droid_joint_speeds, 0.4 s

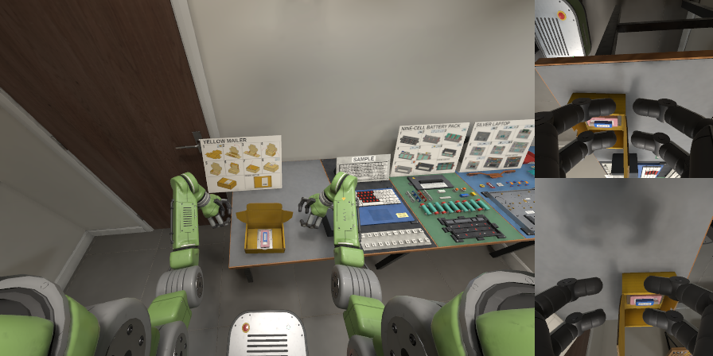R joints 10 -10 56 58 156 135 -53, 498 -162 115, 0 43 -90, -100 0 0, 38, tips 18 -27 130, 18 27 131, -18 27 130, -18 -27 131. L joints 11 -2 40 71 149 145 -60, 499 173 115, 0 -42 -91, 100 0 0, 15, tips 19 16 131, 18 -16 130, -18 -15 130, -18 15 131. Torso joints 796. Base. Camera 112 -1 820, 66 -1 -75, -1 -100 0

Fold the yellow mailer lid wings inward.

[-0.02, 0.08, 0.04, -0.08, -0.06, 0.09, -0.07, 0.70, 0.000, 0.000, 0.000, 0.000, 0.000, 0.000, 0.000, 0.000, 0.000, 0.000, 0.000, 0.000, -0.11, -0.01, 0.04, 0.07, -0.06, 0.10, 0.07, 0.88, 0.000, 0.000, 0.000, 0.000, 0.000, 0.000, 0.000, 0.000, 0.000, 0.000, 0.000, 0.000, -0.026, 0.000, 0.000, 0.000]
